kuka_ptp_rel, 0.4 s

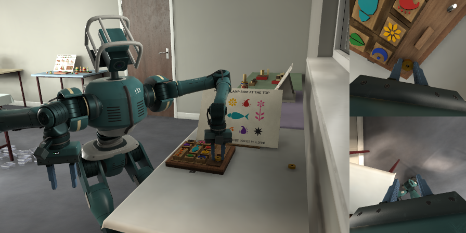R joints 111 69 -99 102 -81 99 -118, 430 -371 168, -1 0 -100, -50 -87 1, 46. L joints 110 58 -119 113 -85 75 15, 414 266 51, -1 1 -100, 60 80 0, 29. Torso joints 260. Base. Camera 1231 -543 580, -78 56 -29, 60 80 -4

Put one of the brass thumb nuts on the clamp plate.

R: PTP_REL {A1 -0.04, A2 0.07, A3 -0.02, A4 0.04, A5 -0.03, A6 -0.07, A7 -0.03}
L: PTP_REL {A1 0.01, A2 -0.40, A3 -0.14, A4 -0.23, A5 0.21, A6 0.18, A7 -51.42}
L: GRIP(17.3)
